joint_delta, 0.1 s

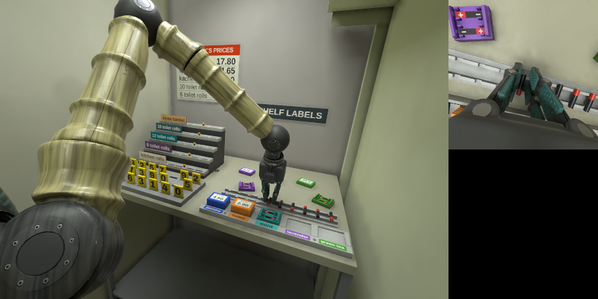R joints 138 6 -73 124 72 -46 -82, 373 -717 875, 20 -16 -97, -63 -78 0, 17. Torso joints 467. Camera -212 -368 1249, 92 -26 -30, -26 -96 4

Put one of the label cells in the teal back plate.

R500500500500500500500484
